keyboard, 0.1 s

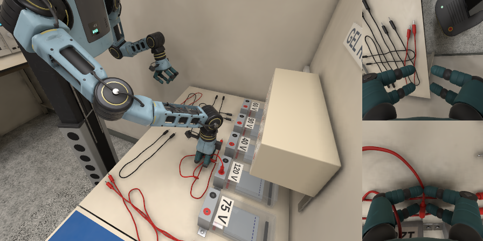R 90 588 470, 0 100 0, 46 0 89, 0, tips 19 -6 109, 19 10 109, -19 13 109, -19 -13 109. L -79 448 876, 21 97 -12, -81 24 53, 24, tips 19 20 109, 19 -20 109, -19 -20 109, -19 21 109. Base. Camera 580, -1 63 78, 100 2 0

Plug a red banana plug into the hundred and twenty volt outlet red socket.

R> thumb 0 5 -7 index 0 -7 -11 middle 0 -7 -11 ring 0 7 -11
